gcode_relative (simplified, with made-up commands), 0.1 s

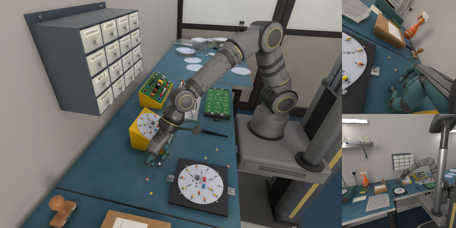R 450 324 16, 0 0 -100, 60 80 0, 14, tips 14 21 91, 14 58 92, 5 36 62. Base. Camera 325 704 488, 18 -80 -58, -97 -22 1

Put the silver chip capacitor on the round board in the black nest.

G91 G1 X-0.8 Y0.1 Z-2.3 A0.0 B0.0 C1.3 S12.9
M100 (thumb) 0.0 1.5 0.0
M100 (index) 0.7 -2.2 0.9
